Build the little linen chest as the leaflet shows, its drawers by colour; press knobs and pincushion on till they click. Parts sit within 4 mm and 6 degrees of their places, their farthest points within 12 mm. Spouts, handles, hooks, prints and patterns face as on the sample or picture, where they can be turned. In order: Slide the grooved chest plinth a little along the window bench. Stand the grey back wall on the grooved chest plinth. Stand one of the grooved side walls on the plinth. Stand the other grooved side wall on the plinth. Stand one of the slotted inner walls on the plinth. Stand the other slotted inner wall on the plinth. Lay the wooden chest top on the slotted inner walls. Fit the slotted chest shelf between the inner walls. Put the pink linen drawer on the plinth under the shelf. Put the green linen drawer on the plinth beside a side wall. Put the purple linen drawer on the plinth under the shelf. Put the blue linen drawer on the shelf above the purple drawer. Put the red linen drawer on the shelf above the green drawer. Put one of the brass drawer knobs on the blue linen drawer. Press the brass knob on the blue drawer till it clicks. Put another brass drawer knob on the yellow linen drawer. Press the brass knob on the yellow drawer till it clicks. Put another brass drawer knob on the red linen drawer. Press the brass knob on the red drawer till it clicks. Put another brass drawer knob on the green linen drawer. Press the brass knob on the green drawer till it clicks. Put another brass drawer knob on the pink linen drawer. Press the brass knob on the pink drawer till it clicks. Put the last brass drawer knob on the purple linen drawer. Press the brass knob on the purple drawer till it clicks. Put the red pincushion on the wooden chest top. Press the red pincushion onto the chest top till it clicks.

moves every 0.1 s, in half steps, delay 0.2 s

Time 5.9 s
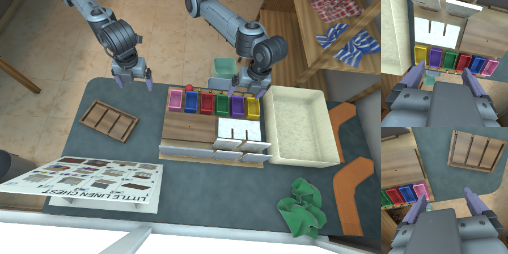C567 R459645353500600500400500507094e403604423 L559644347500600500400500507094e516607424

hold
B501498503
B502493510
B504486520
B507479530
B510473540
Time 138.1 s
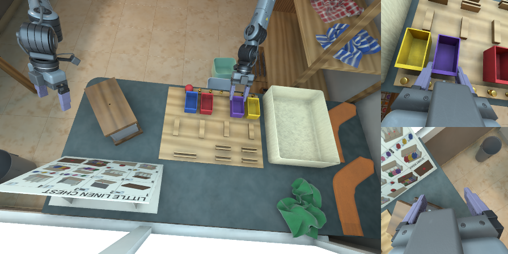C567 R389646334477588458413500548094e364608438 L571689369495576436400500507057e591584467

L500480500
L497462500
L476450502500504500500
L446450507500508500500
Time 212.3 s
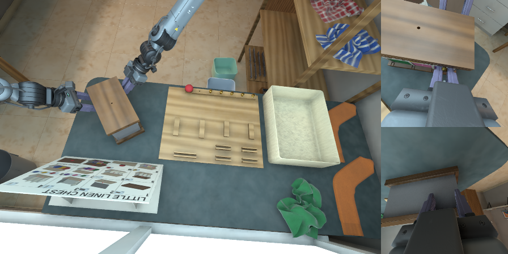C567 R408676351553579532449500586050e332573370 L436675367434564461449500586014e526573417

L497500497503500497500
L497500497501500499500
hold
hold
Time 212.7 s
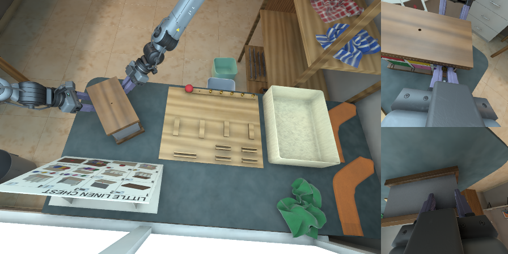C567 R408676351553579532449500586050e332573370 L436675367434564461449500586014e526573417

L499500499
hold
hold
L500500500500500500514
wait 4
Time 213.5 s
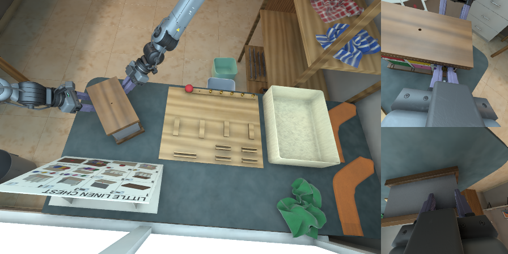C567 R408676351553579532449500586050e332573370 L436675367434564461449500586028e526573418

L500500500
L501502501
L512508508
L523516513
L526512516
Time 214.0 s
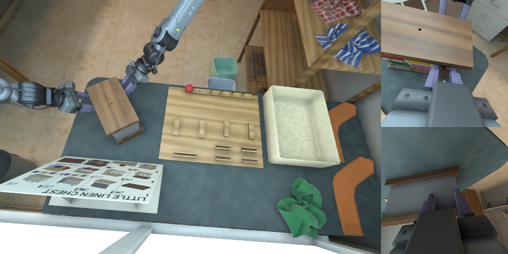C567 R408676351553579532449500586050e332573370 L438676368434564461449500586028e526573418

L520504516
L505500518
L491500521
R500500500 L482500516
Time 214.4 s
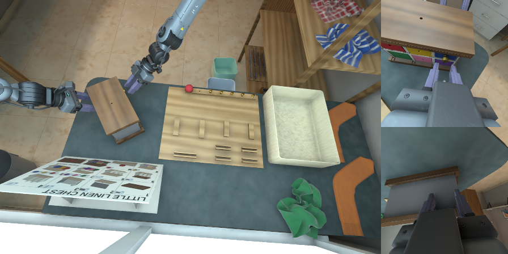C567 R408676351553579532449500586050e332573370 L441677372434564461449500586028e528572420

R501500501 L483500506
R504500504 L487500496
R507500507501498499500 L490498493
R507500510 L491498495499500501500
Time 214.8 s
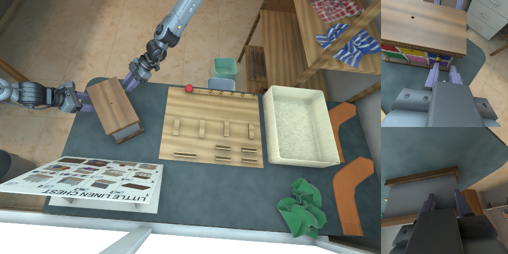C567 R408676351553579531449500586050e332573370 L437677373434564461449500586028e526573421

R513500512503498497500 L490496493
R519498518503498494500 L486496492499502504500
R522498521503498494500 L484496488
R525498523 L483494486496502504500
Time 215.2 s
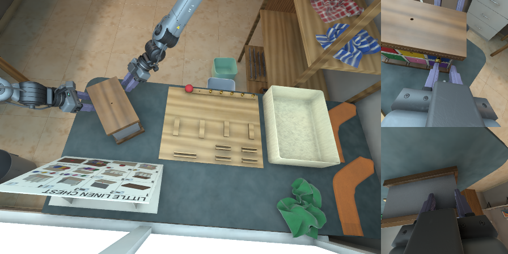C567 R408677351553578532449499586050e332573370 L437677372433563461449500586028e526573420

R529498525504496493500 L478492488
R529496525
L477492487
hold
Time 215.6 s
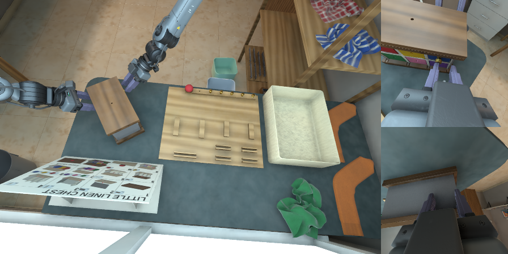C567 R408677352553578532449499586050e332573370 L437677372434563460449501586028e525573421

hold
R545496534507496490500 L465488481497504509500
R556496542507494487500 L457484476
R558492544
R555492544 L453482475
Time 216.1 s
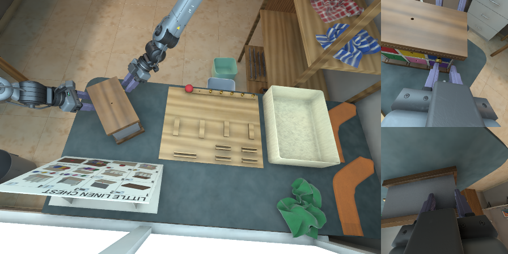C567 R408677352553578532449499586050e333574370 L437678372434564461449500586028e526573420

R554494542 L450484475495506511500
hold
hold
R539496531507494490500 L463488481496504507500
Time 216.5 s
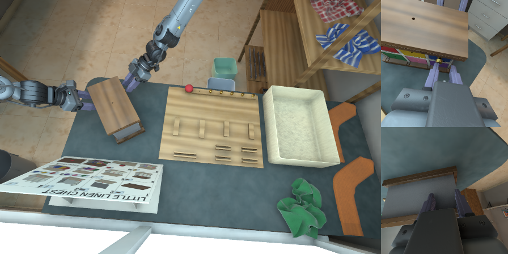C567 R409677352553578532450499586050e333573371 L438677372434564460449500586029e526572421

R525498520504496493500 L476492488496502504500
R513500510503498497500e501502493 L486498495497502503500
R503500500500498500500 L499502501499502501500
R500500486 L514502508500502500500e511494494
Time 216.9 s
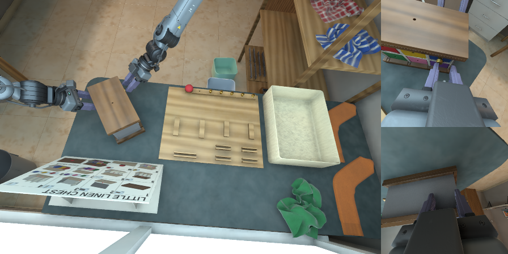C567 R408677353553579532450499586050e332573371 L438677372434564459448500585028e526573421

R498502473 L535502519501502499500
R509500459 L563504524505506491500
R520498453500500500500 L583506526512510481500
R525500450 L598508521519514465500
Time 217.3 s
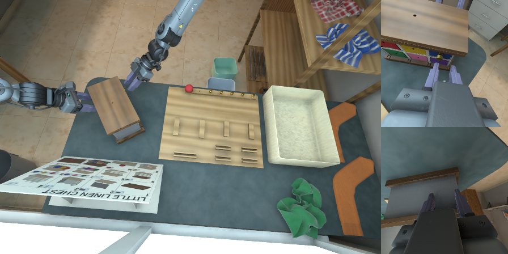C567 R408677348553579532449499586050e333574367 L443677375435565461448500586028e530570422

R524500451499500501500 L604508518523518455500
R519500457 L606508512523518450500
R515500470 L609508512522518447500
R508500486 L608506511521520448500e527478468
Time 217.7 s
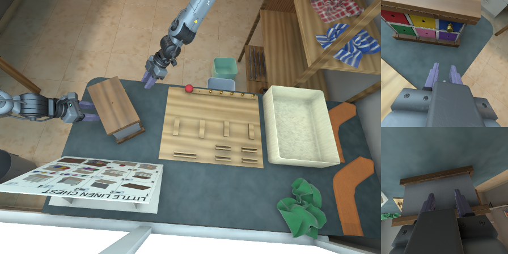C567 R414677338553579531449500586050e339577360 L465679379452585478458500591028e542561419

L611504508520520447500e519484465
L613504505517518444500e509492470
L611504505515518446500
L612502504513518446500
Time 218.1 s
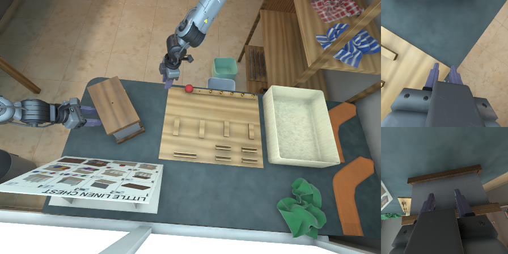C567 R415677335552579531449499586050e340577358 L489680382488599496472500596028e546557413

L615500501510520443500
L612500501510520443500
L609500498507518443500
R499500499 L606504498506516447500
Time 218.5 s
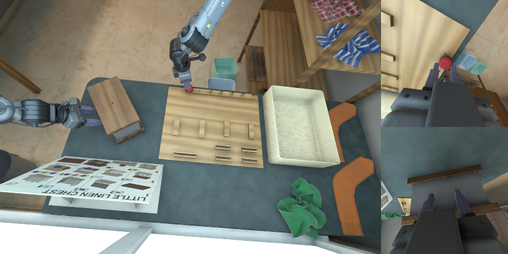C567 R415677335553579531449500586050e340577358 L514680382529596504487500599028e546558408

L599508500503514456500
L572514499501510470500
L542520499500504486500
L516514498
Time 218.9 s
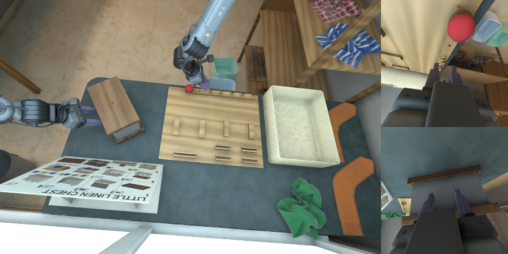C567 R415677335552579531449500586050e340577358 L537681382561579501498500600028e543561402

L504504501
hold
hold
hold
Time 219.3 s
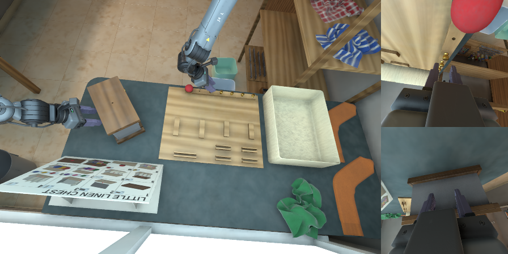C567 R415677335552579531449499586050e340577358 L540684382564577501499500600028e542562401

L500514500
L500528500
L500532500
L503526500499502499500
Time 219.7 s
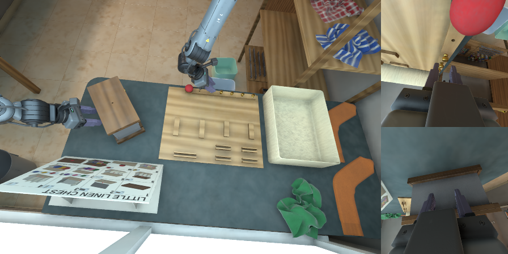C567 R415677335552579531449499586050e340577358 L540688382564577501499500600028e539563400

L503516500
L499506499500500500500
L500500500
hold
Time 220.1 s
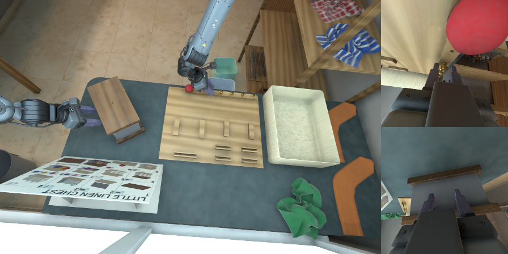C567 R415677335552579531449500586050e340577358 L540691382564577500500500600028e536566399

hold
hold
L500500500500500500472
hold
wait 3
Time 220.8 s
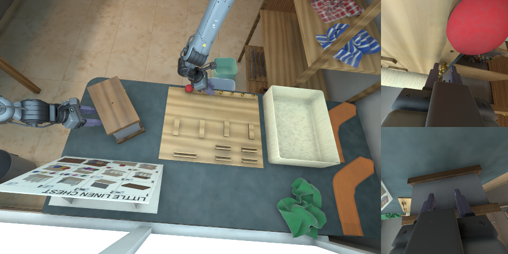C567 R415677335552579531449499586050e340577358 L540691382564577500500500600025e536566399

L500500500
R503500503 L500492500
R507500507 L500476500
R512498508 L489462498500498506500
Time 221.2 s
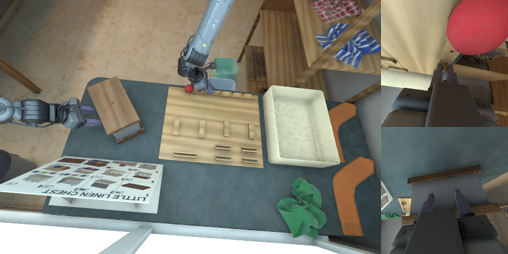C567 R415677335552579531449500586050e340577358 L540690382564577500500500600014e537565399

R512498508499500499500 L466456493500494514500e534474513
R507500504 L439462486499490527500
R501500501 L416474481497486541500
L405484482496484551500
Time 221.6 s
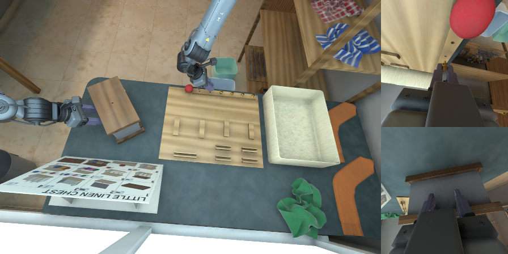C567 R417676337553579531449500586050e340578360 L533681380555584502495500600014e544560403

L400490478493482554500
L396492476492482555500
L395494478490482554500
L395496478487482554500
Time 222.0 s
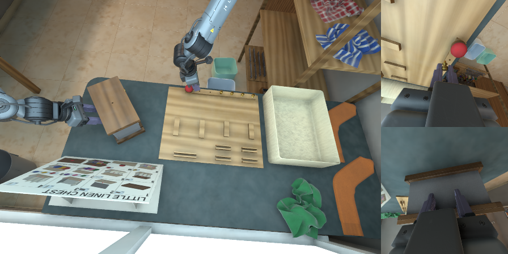C567 R417676337553579531449500586050e340578360 L514679376523597503484501599014e547557409

L395496475486482556500
L396496473485482554500
L396498471482482554500e488512513
L396500471480482553500e479520513
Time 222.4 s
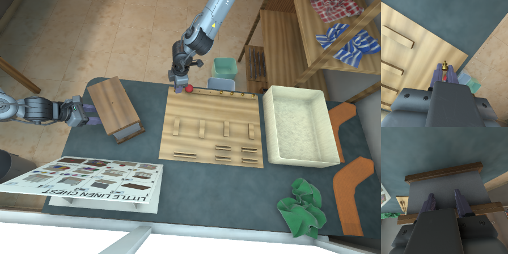C567 R417676337553579531449500586050e340578360 L488677370478597493468500595014e546558413

L399500470477480550500e469528515
L400504469476480549500
L403508466475482547500
L413510467478486537500
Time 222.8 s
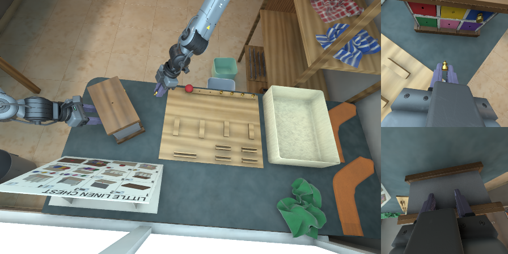C567 R417676336553579531449500586050e340578360 L469677364449583475457500590014e540564415

L431512471488492522500
L451512476495496509500
L470508483
L481504491500500500500
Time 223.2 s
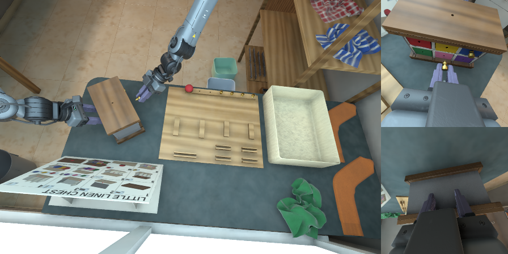C567 R417676337553579531449500586050e340578360 L451679357435565461449500586014e528572414

L491502495
hold
hold
hold
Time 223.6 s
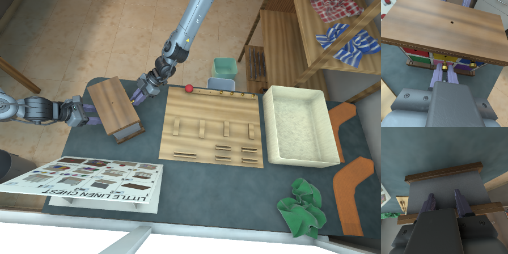C567 R417676336553579531449500586050e340578360 L448680355434564460449500586014e526573413

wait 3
L501492499500502500500
L503486497
L500486497501502501500
L497492497
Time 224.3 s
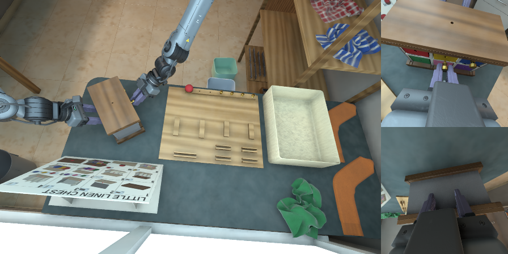C567 R417676337553579531449500586050e340578360 L448679355434564461449500586014e528572413

L494496495
L493498496
L493498496
L493500496
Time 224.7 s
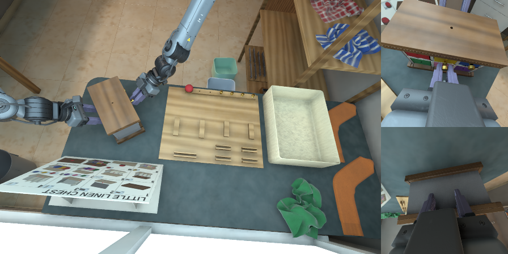C567 R417676336553579531449500586050e340578360 L447677354434564462450500587014e528572413

L491500495
L491500495
hold
L497500497
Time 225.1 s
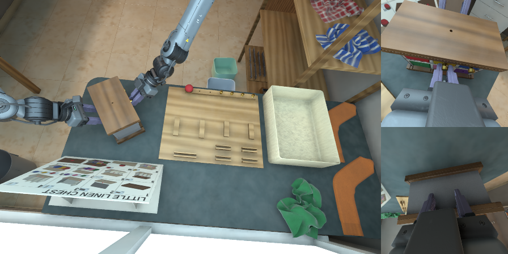C567 R417676337553579531449500586050e340578360 L445677353434564462450500587014e527573412

hold
hold
hold
L500500500
hold
hold
L500502500500500500514
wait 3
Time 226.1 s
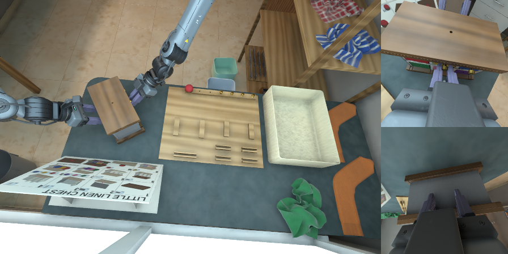C567 R417676337553579531449500586050e340578360 L445677353433564462450500587014e527573412

hold
hold
L504498504
L516498509
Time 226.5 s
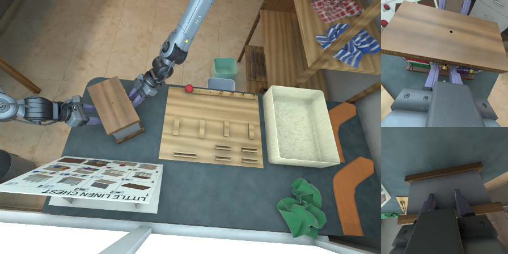C567 R417676337553579531449500586050e340578360 L445677353433564462450500587028e527573412

L523498513
L523500516
L512500519
L496500521
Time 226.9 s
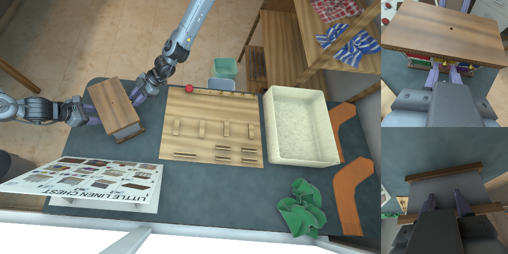C567 R417676337553579531449500586050e340578360 L449677355434564462450500587028e529571414

L488500519
R501500501 L483500509
R506500503 L484500499
R509500505501500499500 L484498493499500501500
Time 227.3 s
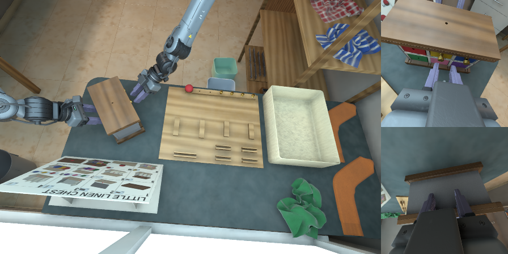C567 R417676337553579531449500586050e340578360 L448677359434564462450499587028e529571416

R514498511503498497500 L484496493
R520496516503496494500 L481494491497502503500
R530496523504496493500 L474490487496504504500
R539496531505494491500 L465488481496504507500
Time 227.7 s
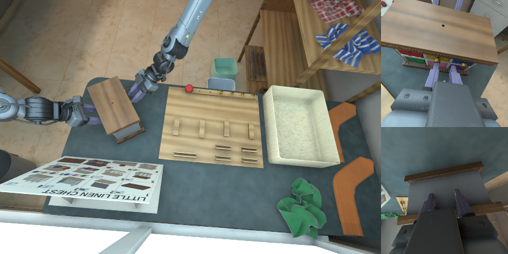C567 R418676337553579531449500586050e341578360 L446677359434564462450500586028e528572416

R546494535505494489500 L458484480
R552494538505494489500 L453482475495504509500
R554496539505494489500 L448482473
L448484473
